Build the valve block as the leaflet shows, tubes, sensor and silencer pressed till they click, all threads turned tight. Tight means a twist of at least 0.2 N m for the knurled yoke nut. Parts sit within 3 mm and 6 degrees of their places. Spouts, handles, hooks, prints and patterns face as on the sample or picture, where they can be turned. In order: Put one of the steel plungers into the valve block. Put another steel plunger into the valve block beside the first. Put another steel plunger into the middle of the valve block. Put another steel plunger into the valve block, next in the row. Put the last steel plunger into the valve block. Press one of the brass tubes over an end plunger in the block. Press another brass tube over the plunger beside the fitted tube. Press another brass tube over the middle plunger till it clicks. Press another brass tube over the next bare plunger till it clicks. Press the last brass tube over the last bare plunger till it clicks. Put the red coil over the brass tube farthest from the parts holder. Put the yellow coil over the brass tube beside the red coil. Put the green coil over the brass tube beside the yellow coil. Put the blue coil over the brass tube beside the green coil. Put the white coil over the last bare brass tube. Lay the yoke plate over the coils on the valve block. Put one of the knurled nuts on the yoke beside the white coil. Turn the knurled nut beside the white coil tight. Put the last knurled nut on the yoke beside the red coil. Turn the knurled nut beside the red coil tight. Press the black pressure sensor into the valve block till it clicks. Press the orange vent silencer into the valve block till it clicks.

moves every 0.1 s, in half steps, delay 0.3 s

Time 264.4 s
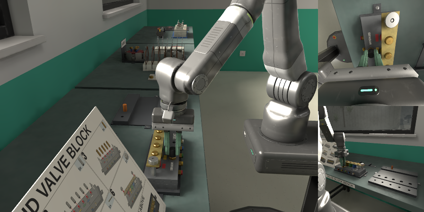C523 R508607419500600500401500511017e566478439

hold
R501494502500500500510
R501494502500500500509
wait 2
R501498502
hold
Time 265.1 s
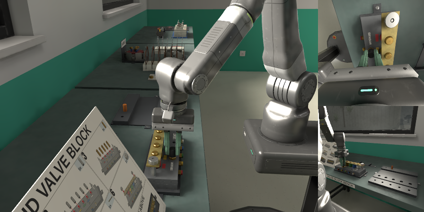C523 R508607419500600500401500511017e566478439

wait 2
R501486502
R501470502500500500503
R501444502
R497428512
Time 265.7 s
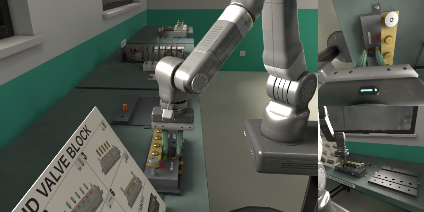C523 R508606419500600500401500511026e566478439

R483444545
R464472580
R456496596
R456508598
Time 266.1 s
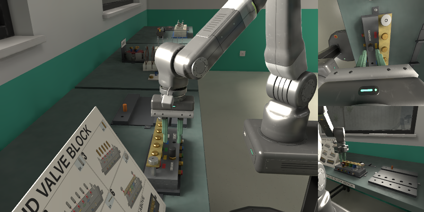C523 R507595420500600500401500511026e572474444

R458512597
R458514597
R458514599
R456514598
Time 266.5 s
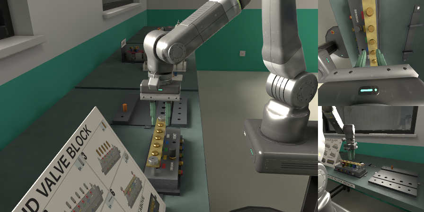C523 R498592439500600499401500511029e569474451

R458514599
R458514597
R458512597
R458512597
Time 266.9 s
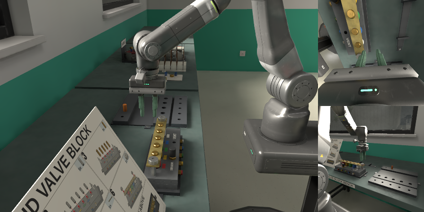C523 R488596461500600499401500511029e559477458

R458514597
R459514595
R456512596502500500500
R457514594
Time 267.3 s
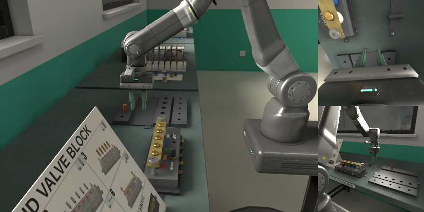C523 R479599483500600499401500511029e550483467

R462516588
R467516576
R477516552
R489516528
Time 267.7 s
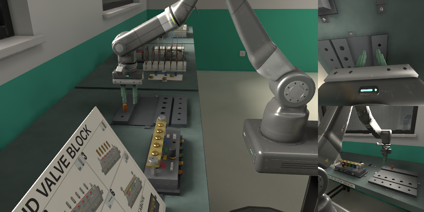C523 R469602504500600500401500511029e540490478

R498508510
hold
hold
hold
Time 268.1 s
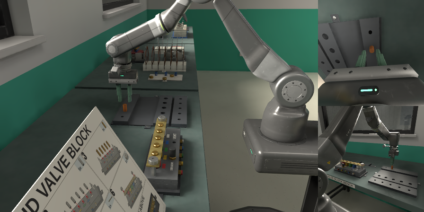C523 R463606517500600500401500511029e534497484

hold
R500498498
R501498496
hold
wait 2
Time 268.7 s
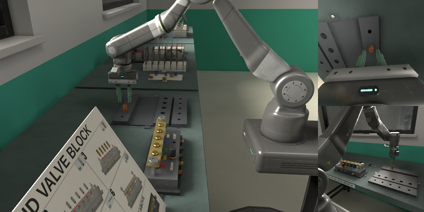C523 R463607517500600500401500511029e534497484

R502512500
R500524500
R500530500
R502526499500500500471
R502516499
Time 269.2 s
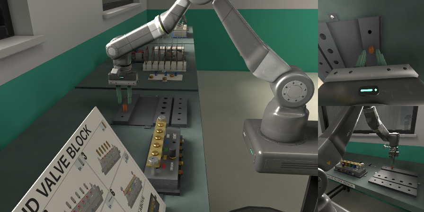C523 R463609517500600500401500511029e533497484

R502506499
hold
hold
hold
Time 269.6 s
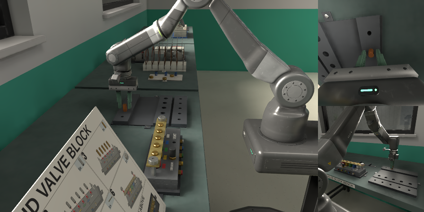C523 R463613516500600500401500511029e531500485

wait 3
R502484500
R502466500
R503440497
R507424489
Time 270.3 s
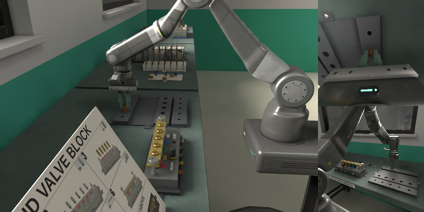C523 R463614516500600500401500511014e531500485

R526430459
R546448429
R556466411
R557478407
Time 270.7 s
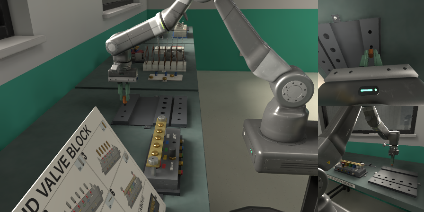C523 R463602516500600500401500511014e536495483

R559482407
R559482407
R559484407
R559484407
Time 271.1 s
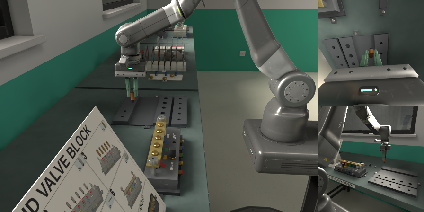C523 R474594498500600500401500511014e548484474

R559484407
R559486407
R559492407
R561498408
